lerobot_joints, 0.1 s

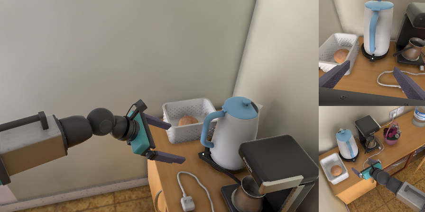R joints 58 84 104 -17 -34 -151, 455 -724 145, 27 -74 -61, -96 -27 -10, 128. Torso joints 360. Camera -84 -665 756, 76 -2 -65, -2 -100 1
{"j1.pos": 57.7, "j2.pos": 84.4, "j3.pos": 104.4, "j4.pos": -17.3, "j5.pos": -34.1, "j6.pos": -150.7, "grip.pos": 100, "t1.pos": 359.6}

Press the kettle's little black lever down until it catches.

{"j1.pos": 57.7, "j2.pos": 84.5, "j3.pos": 103.7, "j4.pos": -17.3, "j5.pos": -34.2, "j6.pos": -150.7, "grip.pos": 100, "t1.pos": 359.5}
